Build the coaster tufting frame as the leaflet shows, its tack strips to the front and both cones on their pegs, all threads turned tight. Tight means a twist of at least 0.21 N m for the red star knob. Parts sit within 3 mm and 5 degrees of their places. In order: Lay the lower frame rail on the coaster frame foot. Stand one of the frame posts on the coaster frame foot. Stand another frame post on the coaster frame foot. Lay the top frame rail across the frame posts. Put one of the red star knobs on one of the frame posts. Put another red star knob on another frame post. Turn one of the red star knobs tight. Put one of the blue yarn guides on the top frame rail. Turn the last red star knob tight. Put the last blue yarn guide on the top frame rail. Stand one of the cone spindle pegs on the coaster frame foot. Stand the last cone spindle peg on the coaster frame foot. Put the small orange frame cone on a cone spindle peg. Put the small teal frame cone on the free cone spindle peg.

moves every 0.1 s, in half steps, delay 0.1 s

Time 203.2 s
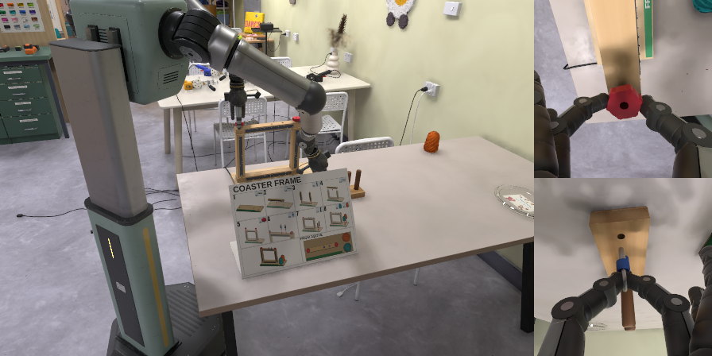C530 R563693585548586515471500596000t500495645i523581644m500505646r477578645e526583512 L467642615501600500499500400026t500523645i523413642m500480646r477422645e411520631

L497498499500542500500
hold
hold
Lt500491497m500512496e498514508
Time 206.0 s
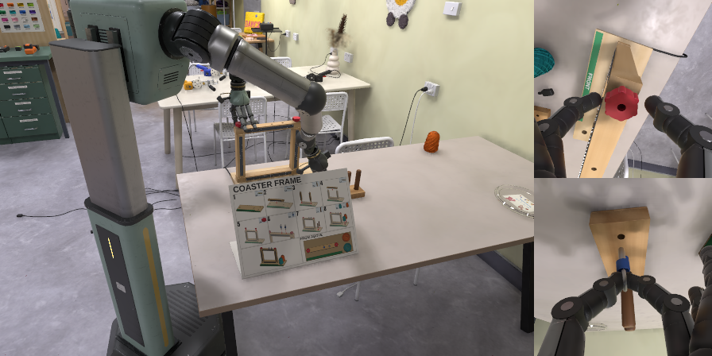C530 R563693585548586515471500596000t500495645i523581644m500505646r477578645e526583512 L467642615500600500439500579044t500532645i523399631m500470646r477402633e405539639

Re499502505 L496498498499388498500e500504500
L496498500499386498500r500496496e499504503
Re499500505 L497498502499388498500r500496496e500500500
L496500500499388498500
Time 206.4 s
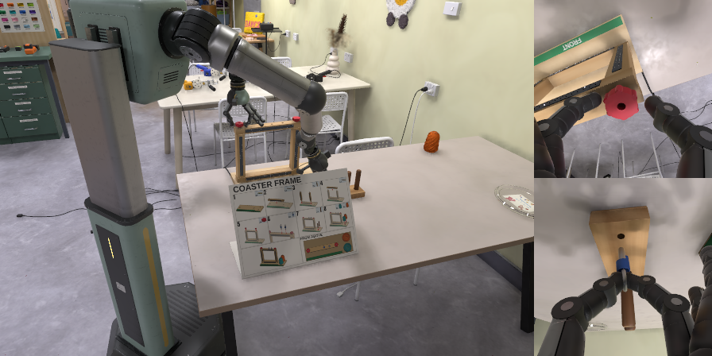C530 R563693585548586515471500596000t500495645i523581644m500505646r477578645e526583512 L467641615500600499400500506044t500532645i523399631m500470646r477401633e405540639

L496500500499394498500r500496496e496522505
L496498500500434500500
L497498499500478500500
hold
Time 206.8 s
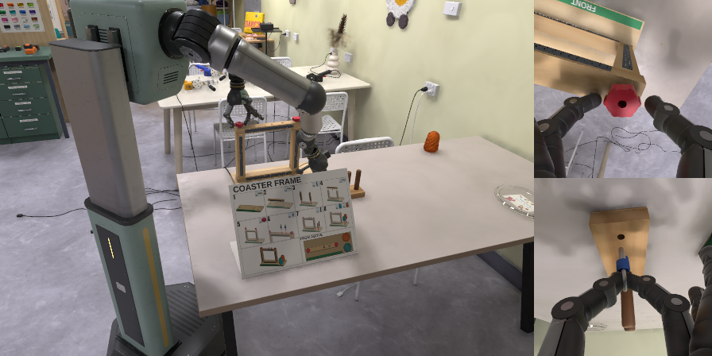C530 R563693585548586515470500596000t500495645i523581644m500505646r477578645e526583512 L467642615501600500415500447044t500532645i523399631m500470646r477402633e404542640

Lr500496496
Lt500498500i500498498m500501500
Lt500495500m500505500
L497498499t500491500m500508500
L499496498500502500500t500489500m500511500
Lt500498500m500503500
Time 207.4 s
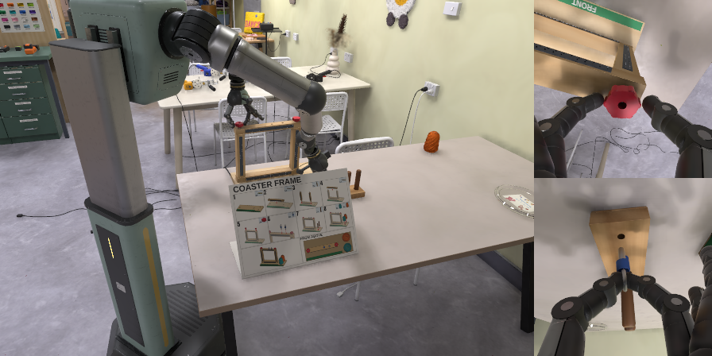C530 R563693585548586515471500596000t500495645i523581644m500505646r477578645e526583512 L467642615501600499415500448037t500528645i523400631m500474646r477402633e404542640

Lt500495499i500499499m500508498r500497497
L497498499500508500500t500491497i500502502m500514495r500501500
L497498499500548500500t500488496i500506504m500517494r500503503
L496498498500590500500i500507505r500504503
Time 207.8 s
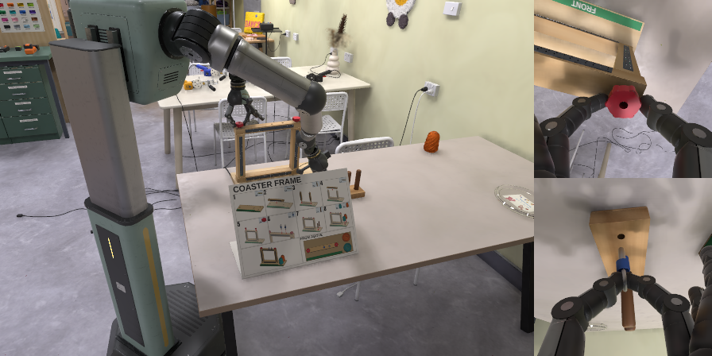C530 R563693585548586515471500596000t500495645i523581644m500505646r477578645e526583512 L467642615500600499413500450028t500524645i523401633m500479646r477404635e404542640

L496498498500610500500t500488496i500506505m500517494r500504503e512470489
L496498498501612502500i500507504
L496498498501612502500i500507504r500504503
L497498499500614500500i500507504e514464485
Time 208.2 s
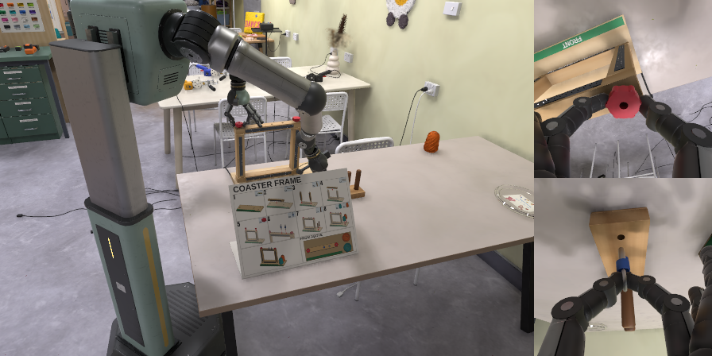C530 R563693585548586515470500596000t500495645i523581644m500505646r477578645e526583512 L467642615500600499403500523026t500523645i523409638m500479646r477408638e406536638

L496498500500612500500i500507504
L496498500501612502500i500507504
L495498499501612502500e517466477
L495498499501612502500
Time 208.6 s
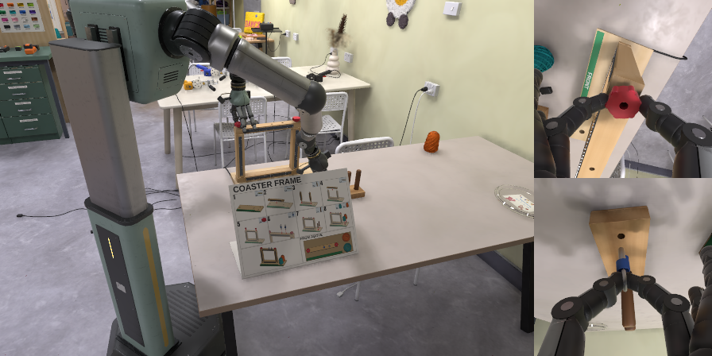C530 R563693585548586515471500596000t500495645i523581644m500505646r477578645e526583512 L467642615499600500454500589026t500523645i523418643m500479646r477411640e409529635

L496498500501614502500e510480485
L496498500500612500500e502502499
L494498501500612500500e500500500
L494498501502612499500e504498495
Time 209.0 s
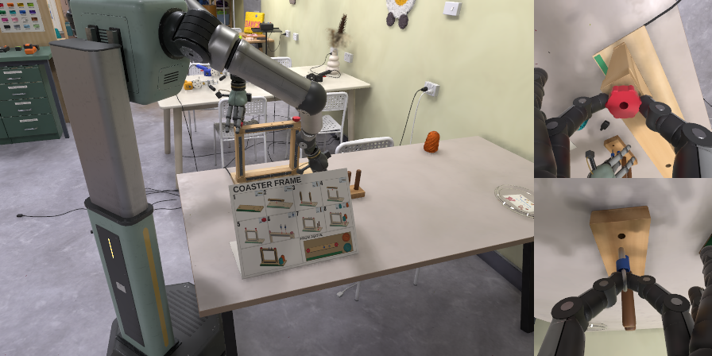C530 R563693585548586515471500596000t500495645i523581644m500505646r477578645e526583512 L467642615499600500537500593026t500523645i523420645m500479646r477411640e410524632

L497498499503612501500e502504499
L497498499501614502500
L497498499501614502500e504498495
L498498501500612500500e502498499
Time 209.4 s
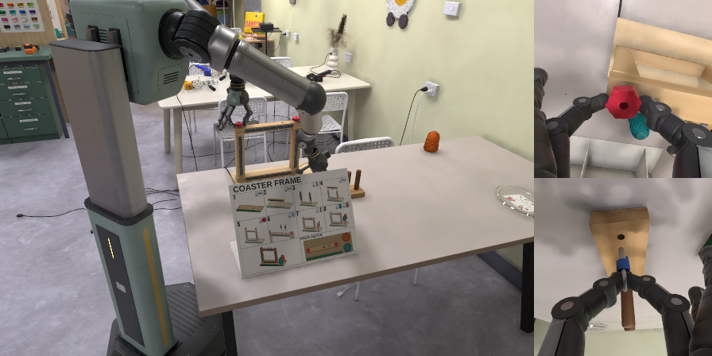C530 R563693585548586515470500596000t500495645i523581644m500505646r477578645e526583512 L467642615500600501594500533026t500523645i523420645m500479646r477411640e411523632

L498500501500612500500e500498500
L497498502502612499500e500500500
L497498499500614500500e502498496
L497500499500616500500e500500500
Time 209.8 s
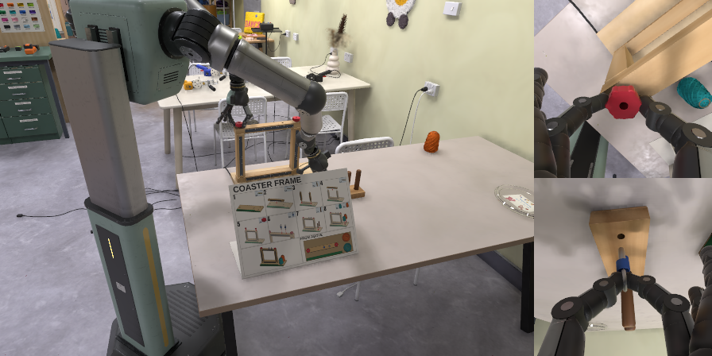C530 R563693585548586515471500596000t500495645i523581644m500505646r477578645e526583512 L467642615501600501587500451026t500523645i523420645m500479646r477411640e410522632

L497498499501616502500e499506503
L497498499501612502500
L497500499500614500500
L497500499500606500500
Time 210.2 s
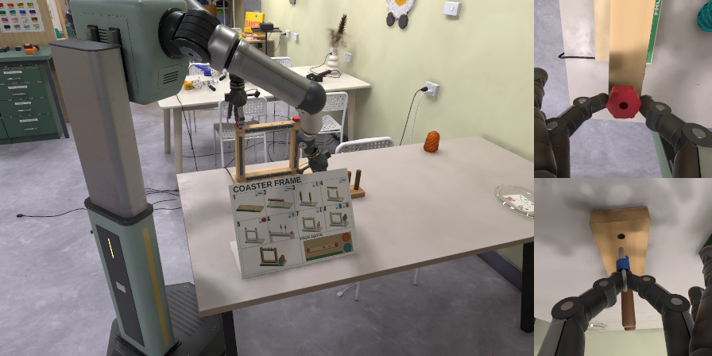C530 R563693585548586515471500596000t500495645i523581644m500505646r477578645e526583512 L467642615501600500520500402026t500523645i523420645m500479646r477411640e411521631

L497498499500566500500
L497498499500524500500
hold
hold
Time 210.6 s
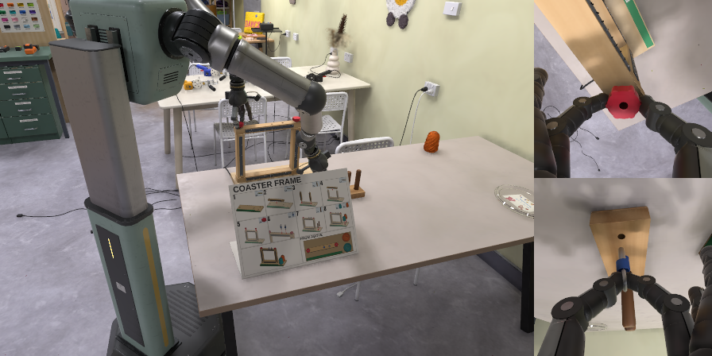C530 R563693585548586515471500596000t500495645i523581644m500505646r477578645e526583512 L467642615501600500469500405026t500523644i523420645m500479646r477411640e412517628

Lt500491497i500501500m500513496e499510505
Lt500497499m500504499
Lt500501500i500499500m500499500e498516508
L497498499500490500500i500499500
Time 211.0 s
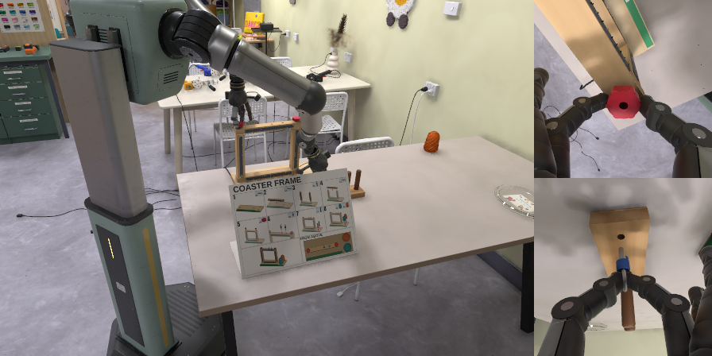C530 R563693585548586515471500596000t500495645i523581644m500505646r477578645e526583512 L467642615501600499470500405027t500523645i523421645m500479646r477411640e412518629

L496500500500450500500t500501500
L497500499501410497500t500501500m500499500
L497498499501392497500t500503500m500497500
L496498500499388498500t500507500i500493496m500493500r500495497
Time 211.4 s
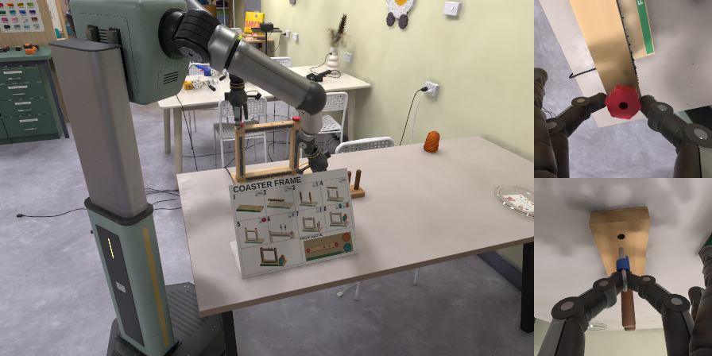C530 R563693585548586515471500596000t500495645i523581644m500505646r477578645e526583512 L467642615502600500505500400030t500525645i523420645m500478646r477411640e410522632

L496498498499388498500t500506500i500487493r500494496
L496498498500388500500i500483489r500489492
L496498498499388498500i500485489
L497498499499388498500i500491493m500499500r500492494e497528506
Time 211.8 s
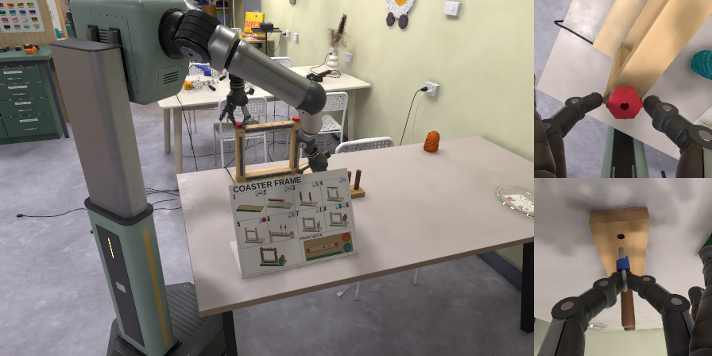C530 R563693585548586515471500596000t500495645i523581644m500505646r477578645e526583512 L467642615501600501579500439042t500531645i523409638m500471646r477406637e407530636

L497500499499388498500i500494495r500496497
L498498497499388498500i500496497r500496496
L496498498500386500500
L497498499500386500500e503522501
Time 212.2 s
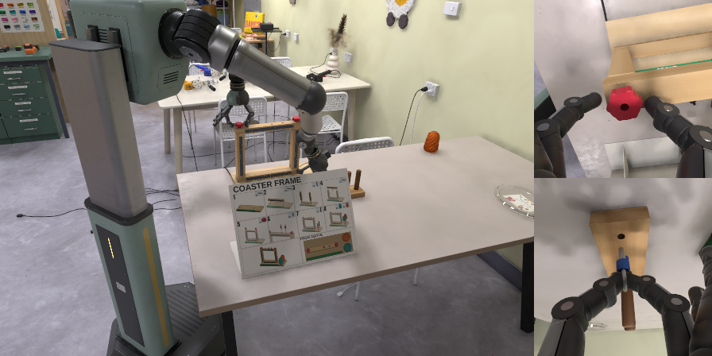C530 R563693585548586515471500596000t500495645i523581644m500505646r477578645e526583512 L467642615501600501598499518044t500531645i523399630m500470646r477400631e406537638

Re499504505 L497500499499386498500e506498494
Re498502504 L497498499499388498500i500499499e506494494
Re498502504 L497498499499386498500e504500495
Re499502505 L496498498499386498500e505502497
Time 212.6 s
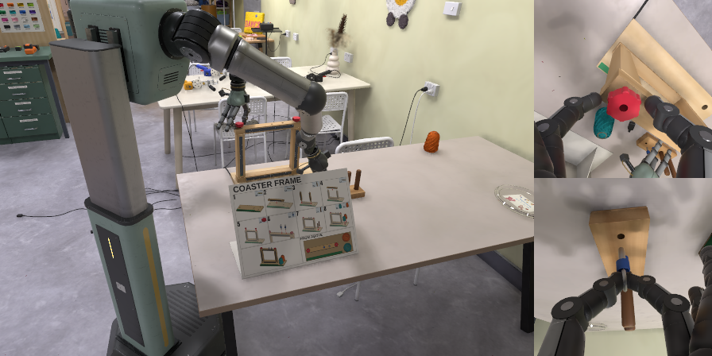C530 R563693585548586515471500596000t500495645i523581644m500505646r477578645e526583512 L467642615500600501550499586044t500531645i523398630m500470646r477398629e406539638

Re499502505 L497498499499386498500e503504498
Re499502505 L497498499499388498500e503504498
Re499502505 L497498499500386500500e502508499
Re500502507 L497498499499388498500e502502499
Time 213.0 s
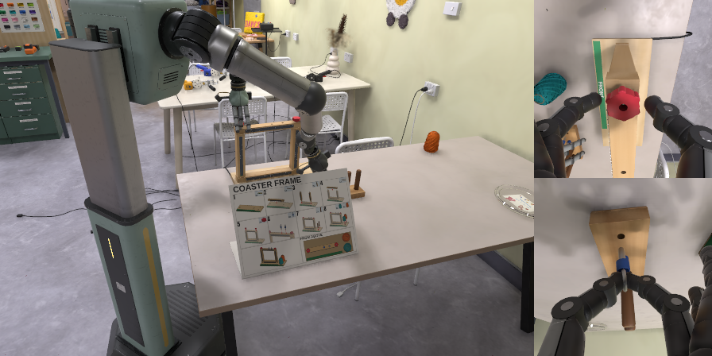C530 R563693585548586515471500596000t500495645i523581644m500505646r477578645e526583512 L467642615500600500467500594044t500531645i523399630m500470646r477398629e406539638

L497500499499388498500e501502502
L496498500499388498500e499502503
L496498500499388498500e498508504
L497500499499388498500e501504502
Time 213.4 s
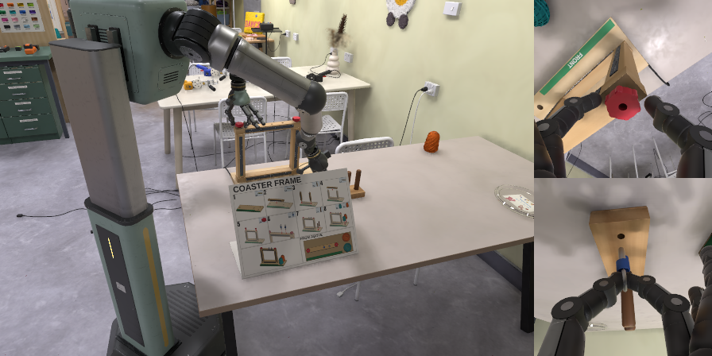C530 R563693585548586515471500596000t500495645i523581644m500505646r477578645e526582512 L467642615500600499407500537044t500531645i523399630m500470646r477398629e405539639

L497500499499388498500
L497496499499396498500e493518504
L495498499500436500500
L496498500500476500500
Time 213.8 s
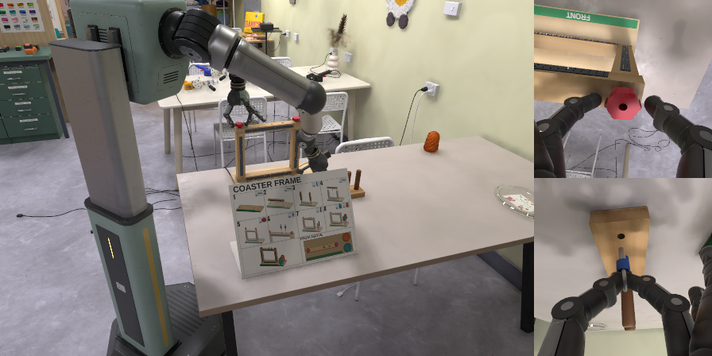C530 R563693585548586515471500596000t500495645i523581644m500505646r477578645e526583512 L467642615501600499410500457044t500531645i523399630m500470646r477398629e404542640

hold
hold
Lt500498500m500501500
Lt500495500m500505500
Lt500492500m500508500
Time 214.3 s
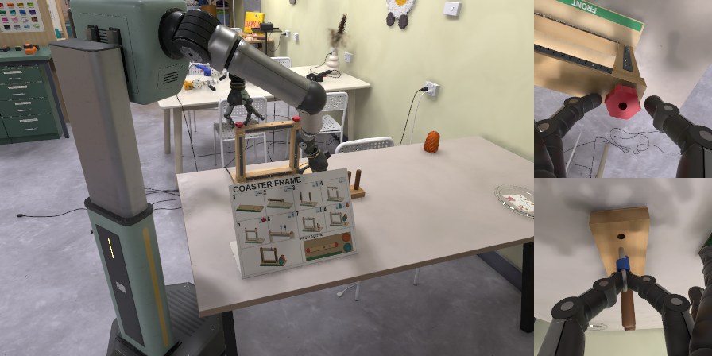C530 R563693585548586515471500596000t500495645i523581644m500505646r477578645e526583512 L467642615501600499415500448043t500531645i523399630m500470646r477398629e404543640

Lt500489500m500511500
L497498499500502500500t500498500i500499499m500503500
L497498499500510500500t500495499i500501501m500508498r500503503
L497498499500548500500t500492497i500504503m500514495r500505504
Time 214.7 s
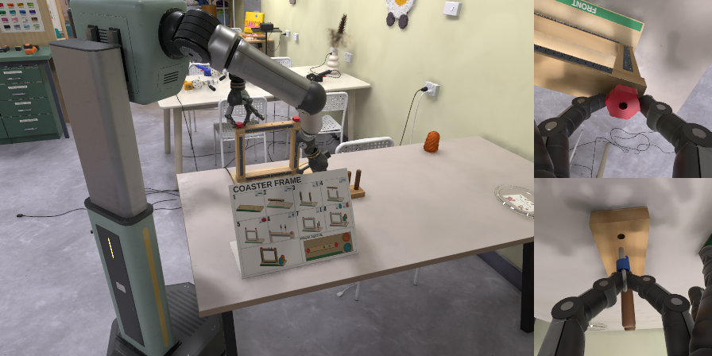C530 R563693585548586515471500596000t500495645i523581644m500505646r477578645e526583512 L467642615501600499414500448029t500524645i523399631m500478647r477398629e404543640

L496500498500590500500t500489496i500507505m500516494r500506505
L496500498500610500500t500488496i500507505m500517494r500506505
L496498498503612501500i500507505r500506505e515464487
L496498498503614501500i500507504r500507505
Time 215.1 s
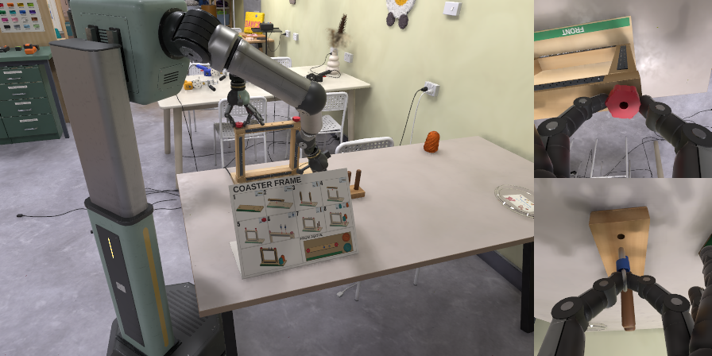C530 R563693585548586515471500596000t500495645i523581644m500505646r477578645e526583512 L467642615500600499400500502025t500522644i523405635m500480646r477403634e405539639

L496498498501612502500i500507504r500507504
L495498499499612503500i500507504r500507504e515466482
L496498500501612502500i500507504r500507504
L496498500500614500500i500507503r500507504
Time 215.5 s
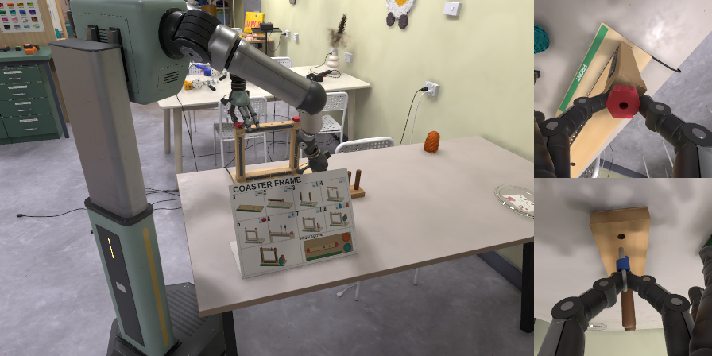C530 R563693585548586515471500596000t500495645i523581644m500505646r477578645e526583512 L468642615499600500436500577025t500522644i523413640m500480646r477412640e408531636

L495498499500614500500i500507503r500507504e517466477
L493498500501612502500e512480484
L495498499501612502500r500504502e506498494
L496498500501612502500e502502499
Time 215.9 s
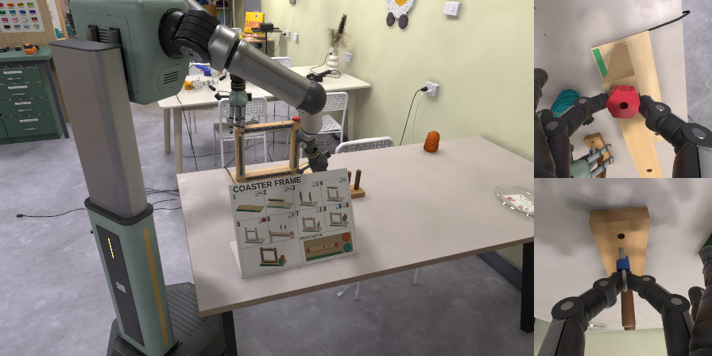C530 R563693585548586515471500596000t500495645i523581644m500505646r477578645e526583512 L467642615499600500516500599025t500522644i523421644m500480646r477419644e410524632

L494498501502614499500e500500500
L496498500502614499500e502498496
L497498502501612502500e504498495
L498498501501614502500e503502498
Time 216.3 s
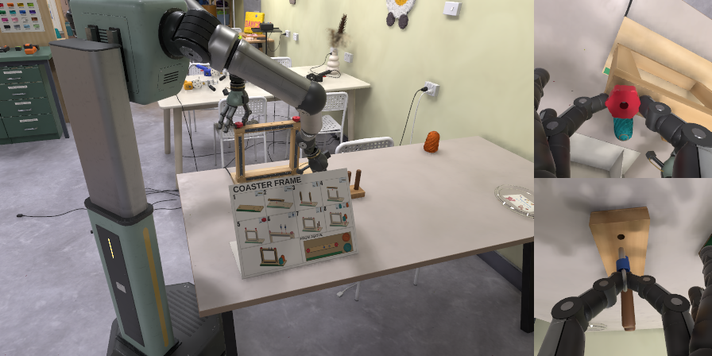C530 R563693585548586515470500596000t500495645i523581644m500505646r477578645e526583512 L467642615500600501585499553025t500522644i523422644m500480646r477421645e410524632

L498500501500612500500e504498495
L497500499500612500500e502496496
L496498500502614499500e500500500
L498498501502612499500e500500500
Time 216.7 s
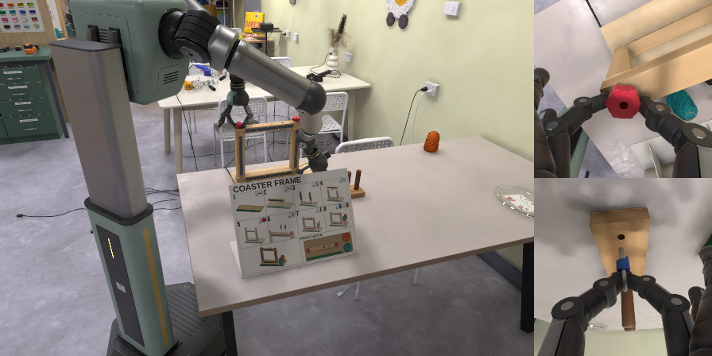C530 R563693585548586515470500596000t500495645i523581644m500505646r477578645e526583512 L467642615500600501595500470025t500522644i523422644m500480646r477421645e410523632

L498500501501612502500e502498496
L497498499501614502500e502504499
L499498498501612502500
L500500500500614500500
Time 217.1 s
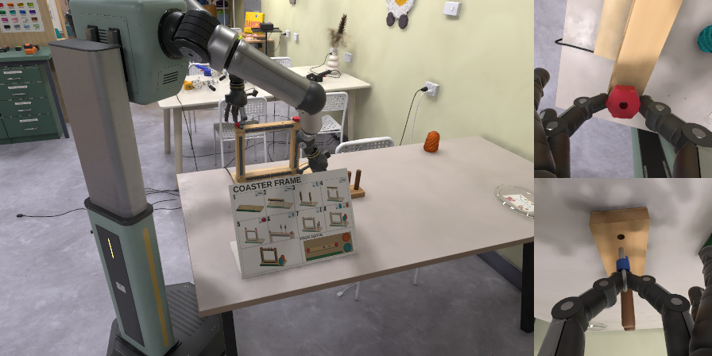C530 R563693585548586515470500596000t500495645i523581644m500505646r477578645e526583512 L467642615501600501541500409025t500522644i523422644m500480646r477421645e410522632

L498500501500606500500
L497498499500566500500
hold
hold
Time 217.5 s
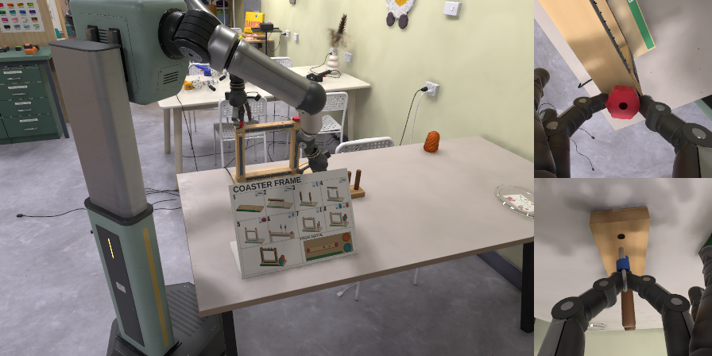C530 R563693585548586515471500596000t500495645i523581644m500505646r477578645e526583512 L467642615502600500471500404026t500523644i523422644m500480646r477421645e412517628

hold
hold
Lt500491497m500512496r500501500e500512504
Lt500497499m500504499e497518511
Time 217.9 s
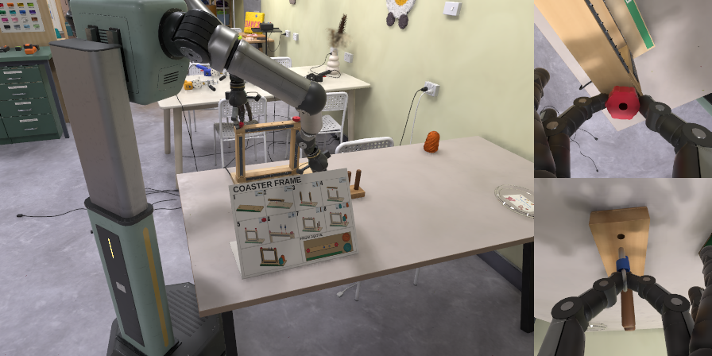C530 R563693585548586515471500596000t500495645i523581644m500505646r477578645e526583512 L467642615502600499471500404026t500523644i523422644m500480646r477421645e412517628

Lt500501500m500499500r500499500
L496500500500492500500r500499500e500518507
L497500499500454500500t500501500m500499500
L497498499500414500500t500501500m500499500
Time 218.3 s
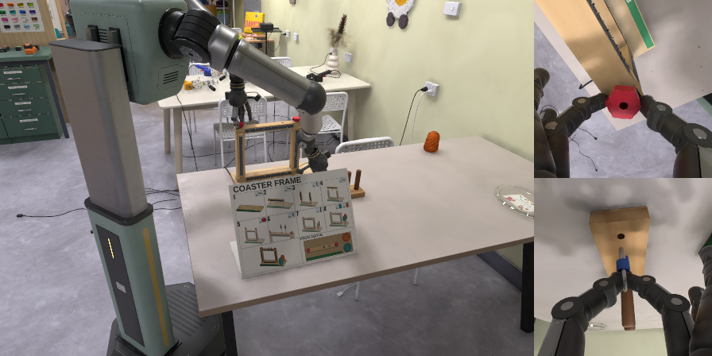C530 R563693585548586515471500596000t500495645i523581644m500505646r477578645e526583512 L467642615501600499473500404028t500524645i523422644m500478646r477421645e411520630

L497498499500396500500t500503500i500497499m500497500r500497499
L497498499501390497500t500507500i500490495m500492500r500490495
L496498498501390497500t500507500i500487493m500493500r500487492
L496498498499392498500t500505500i500486492r500489493
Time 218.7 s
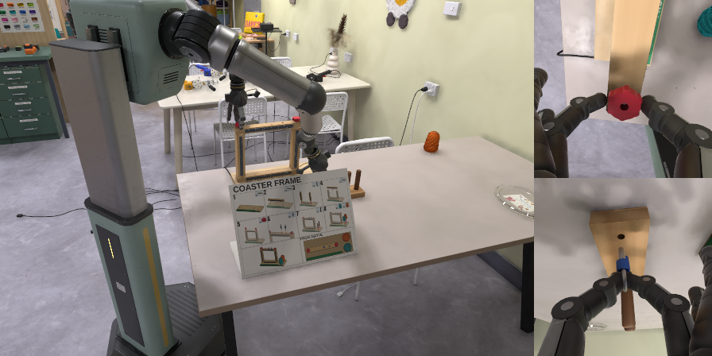C530 R563693585548586515471500596000t500495645i523581644m500505646r477578645e526583512 L467642615502600500544500410035t500527645i523419643m500475646r477417643e408527635

L496498498499392498500t500502500i500488492r500490493
L496500498500390500500i500490493r500489491e499530505
L496500498500390500500i500492494r500491493e501522502
L498498497499390498500r500494495
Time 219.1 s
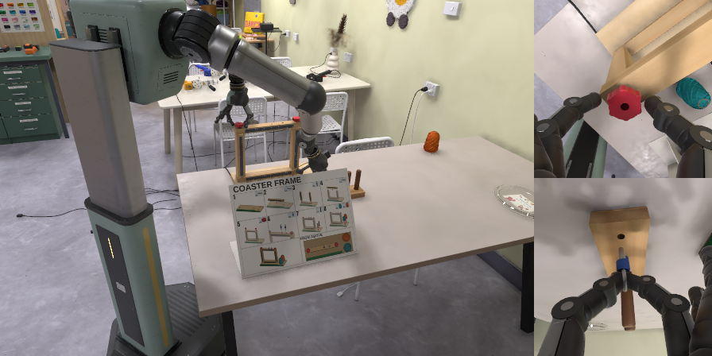C530 R563693585548586515471500596000t500495645i523581644m500505646r477578645e526583512 L467642615501600501596499471044t500532645i523403634m500470646r477404634e406534638

L496498498499390498500i500497498
L497498499499392498500e499522503
L497498499500392500500r500498498e506506494
L497498499500390500500e507502496
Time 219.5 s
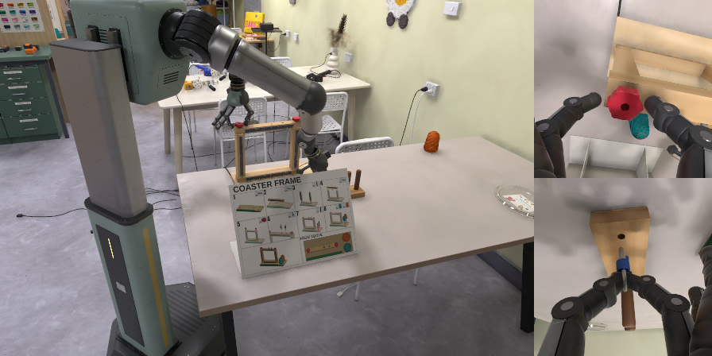C530 R563693585548586515471500596000t500495645i523581644m500505646r477578645e526583512 L467642615500600501586499551044t500532645i523398630m500470646r477399631e405540639

Re499506503 L497500499499392498500i500498498e504498495
L499498498499390498500
Re499500505 L497498499499390498500e503502498
Re499502505 L496498500499390498500e503498498
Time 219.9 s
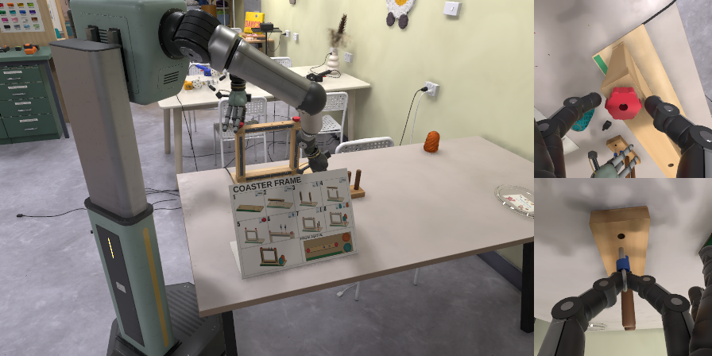C530 R563693585548586515471500596000t500495645i523581644m500505646r477578645e526583512 L467642615499600500520500598044t500532645i523399631m500470646r477399631e406540639

L497496499500392500500e505498497
Re499502505 L497498499499392498500e502506499
Re499502505 L497500499499392498500e500502500
L497500499499390498500e501506502
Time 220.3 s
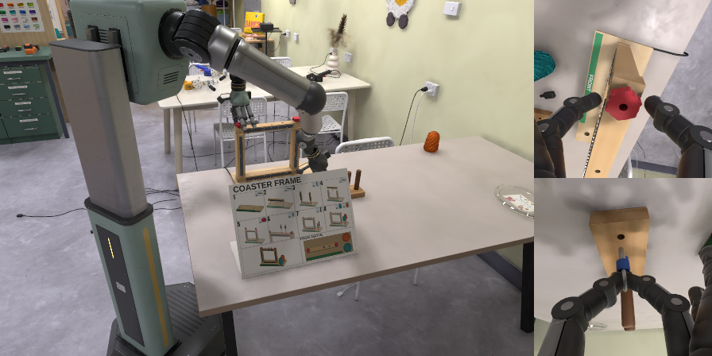C530 R563693585548586515470500596000t500495645i523581644m500505646r477578645e526583512 L467642615499600500442500581044t500532645i523399631m500470646r477399631e406540639

Re499500505 L497498499499392498500e500504500
Re499504505 L496498500499398498500e500502500
L496498500500434500500
hold
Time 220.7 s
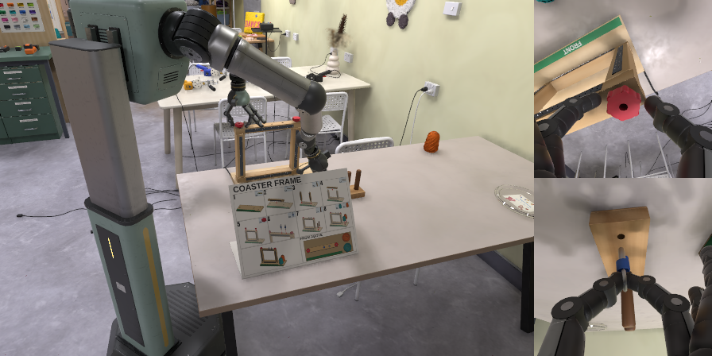C530 R563693585548586515471500596000t500495645i523581644m500505646r477578645e526583512 L467642615500600499401500514044t500532645i523399631m500470646r477399631e405540639

hold
hold
Lt500497500i500498498m500503500r500498498
Lt500493500m500506500
Lt500490500m500510500
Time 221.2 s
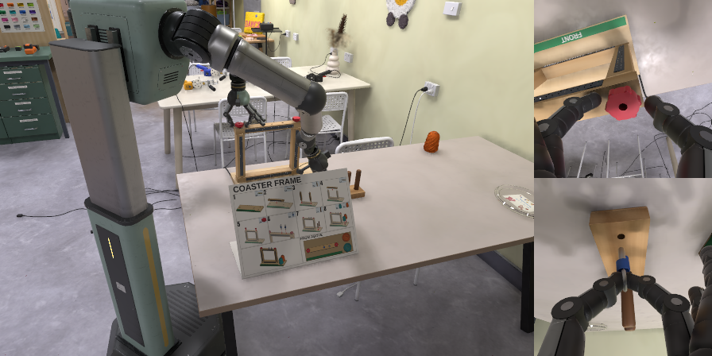C530 R563693585548586515471500596000t500495645i523581644m500505646r477578645e526583512 L467642615500600499400500504043t500531645i523399631m500470646r477399631e405541639

L498498501t500489500m500511500r500498498
L498498501500502500500t500496499i500498498m500507499r500499499
L497498499500510500500t500490496i500501501m500516494r500501501
L497500499500546500500t500483493i500504503m500525489r500504503
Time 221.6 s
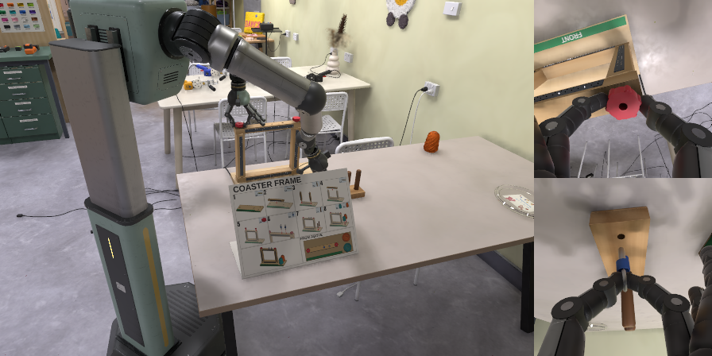C530 R563693585548586515471500596000t500495645i523581644m500505646r477578645e526583512 L468642615500600499400500505029t500524645i523400632m500478647r477400631e405540639

L497500499500586500500t500482493i500506505m500526488r500507505e512474489
L496498498500608500500t500481493i500507505m500527488r500507505
L495498499500610500500i500507505m500526489r500507505
L496498500500608500500i500506504r500507504e515462482
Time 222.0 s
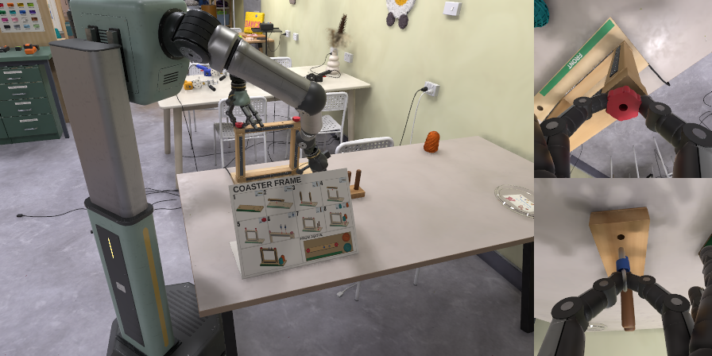C530 R563693585548586515470500596000t500495645i523581644m500505646r477578645e526583512 L468642615500600499417500556025t500522644i523406636m500480646r477406636e407536637

L496498500503610501500i500506504r500507504
L496498500503612501500i500505503r500507504
L496498498501610502500i500504502r500507504
L496498500501610502500i500503502r500507504
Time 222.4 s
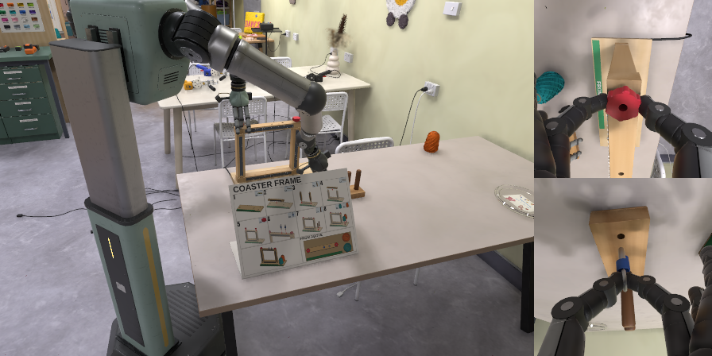C530 R563693585548586515471500596000t500495645i523581644m500505646r477578645e526583512 L467642615499600501485499599025t500522644i523413641m500480646r477414641e409528634

L496498500500610500500i500503502e505490493
L496498500500608500500e499504503
L496498500501610502500i500501500e501508502
L496498500503610501500e502502499
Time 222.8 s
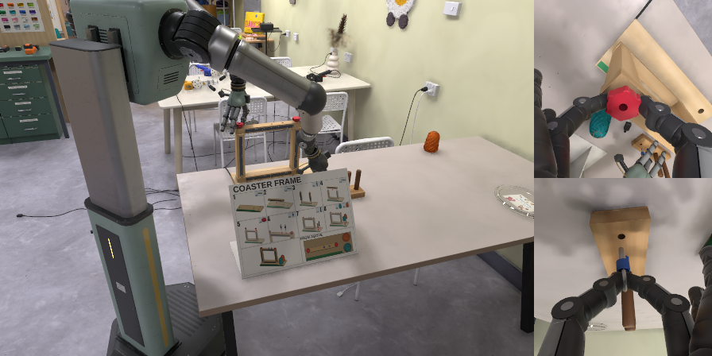C530 R563693585548586515471500596000t500495645i523581644m500505646r477578645e526583512 L467642615500600500563500578025t500522644i523416643m500480646r477421645e410525632

L496498500502610499500e500500500
L496498500501610502500i500502501r500501500e502502499
L496498500501612502500e502502499
L497500499500610500500i500504502e500500500
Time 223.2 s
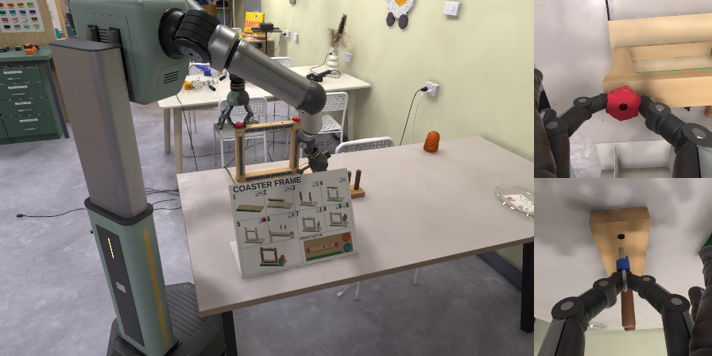C530 R563693585548586515471500596000t500495645i523581644m500505646r477578645e526583512 L467642615500600501600500506025t500522644i523417643m500480646r477421645e410525633

L496500500500610500500e500500500
L496500500503612501500e502502499
L497500499503612501500e503504498
L499498498501610502500e502504499
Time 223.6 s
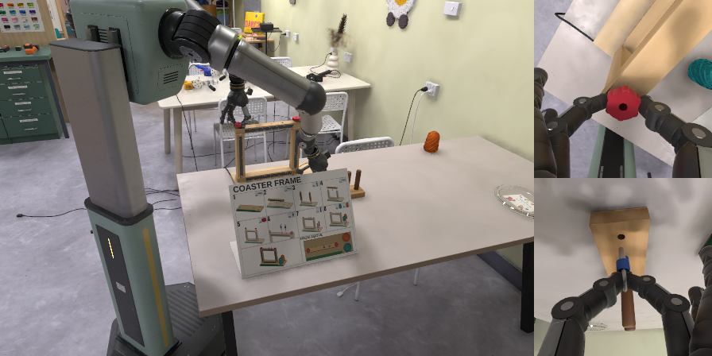C530 R563693585548586515471500596000t500495645i523581644m500505646r477578645e526583512 L467642615501600501571500430025t500522644i523420645m500480646r477422645e409524633

L500498500501610502500
L498498501500612500500e510484485
L498498501500602500500
L498498501500564500500
